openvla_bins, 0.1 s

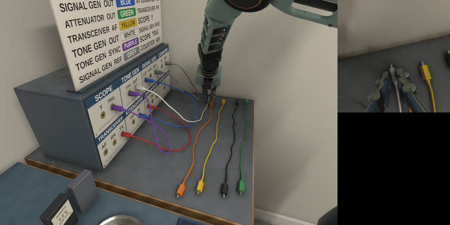R 184 -71 918, 17 49 86, 96 13 -26, 14. Camera 440, -3 -86 -51

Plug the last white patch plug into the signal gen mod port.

129 117 121 128 123 125 0
